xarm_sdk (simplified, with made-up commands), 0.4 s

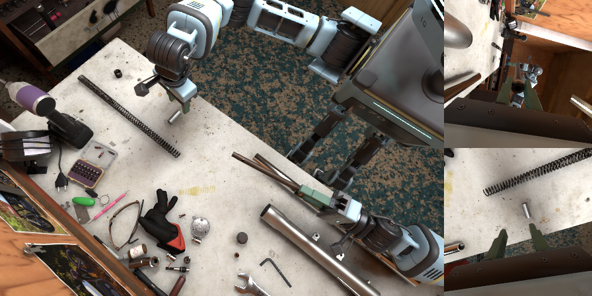R 499 -518 129, 0 0 -100, -11 -99 0, 46. L 503 -108 153, 17 -98 5, -1 5 100, 25. Camera 742 -214 779, -31 -18 -94, -61 79 5
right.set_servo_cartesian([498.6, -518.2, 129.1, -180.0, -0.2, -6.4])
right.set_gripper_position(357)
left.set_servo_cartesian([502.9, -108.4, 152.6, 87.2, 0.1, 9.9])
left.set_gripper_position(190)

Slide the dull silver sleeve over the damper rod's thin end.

right.set_servo_cartesian([496.3, -552.5, 84.9, -179.6, -0.4, 2.1])
left.set_servo_cartesian([502.9, -108.4, 153.0, 86.8, 0.2, 9.9])
left.set_gripper_position(0)
